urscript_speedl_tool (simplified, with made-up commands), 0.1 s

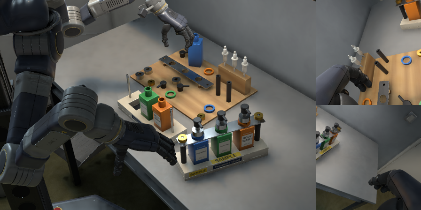R -90 776 763, 0 100 0, 92 0 38, 96, tips 15 -12 123, 21 106 124, 4 106 125, -13 107 122, -28 104 102. L -1 968 1542, 0 100 0, -95 0 31, 63, tips 15 -8 125, 23 -86 125, 7 -86 125, -10 -40 66, -21 -39 59. Base. Camera 1160, -5 63 78, 100 7 0

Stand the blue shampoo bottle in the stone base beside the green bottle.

right: speedl(in_tool([0.000, 0.000, 0.000, 0.00, 0.00, 0.00]), a=5)
right: rq_move(0)
right: set_thumb([0.000, 0.000, 0.000])
right: set_index([0.000, 0.000, 0.000])
right: set_middle([0.000, 0.000, 0.000])
right: set_ring([0.000, 0.000, 0.000])
right: set_little([0.000, 0.000, 0.000])
left: speedl(in_tool([-0.120, -0.039, 0.004, -0.03, 0.01, -1.24]), a=5)
left: rq_move(90)
left: set_thumb([0.000, 0.000, 0.000])
left: set_index([0.000, 0.000, 0.000])
left: set_middle([0.000, 0.000, 0.000])
left: set_ring([0.000, 0.000, 0.000])
left: set_little([0.000, 0.000, 0.000])
set_base([0.000, 0.000, 0.00])
